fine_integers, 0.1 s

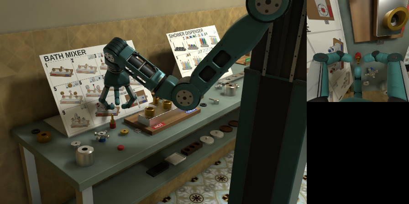R 231 -442 73, -1 0 -100, 59 81 0, 30, tips 0 -23 136, 20 12 136, -20 12 136. Base. Camera 889 374 526, -67 -64 -38, -70 72 1
23135,-44240,7342,-9772,-29757,33,3010,0,-2348,13648,2019,1165,13620,-2014,1163,13611,0,0,0

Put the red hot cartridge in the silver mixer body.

25338,-44620,6472,-10163,-29751,7,3015,0,-2341,13597,2019,1189,13613,-2039,1142,13604,-16,0,-1
